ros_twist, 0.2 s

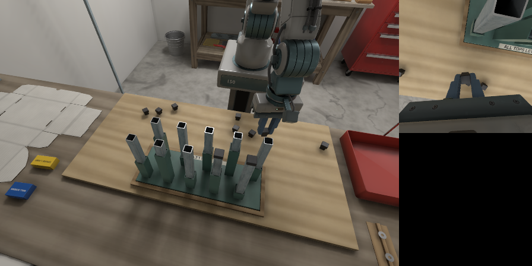R 478 69 133, -1 0 -100, 26 -97 0, 20. Base. Camera 873 -30 559, -61 -16 -77, -24 97 -1

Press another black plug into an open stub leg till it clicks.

twist: {linear: {x: 0.131, y: -0.100, z: 0.225}, angular: {x: 0.01, y: 0.00, z: -0.33}}
gripper: {position: 0.000}
cmd_vel: {linear: {x: 0.000, y: 0.000}, angular: {z: 0.00}}
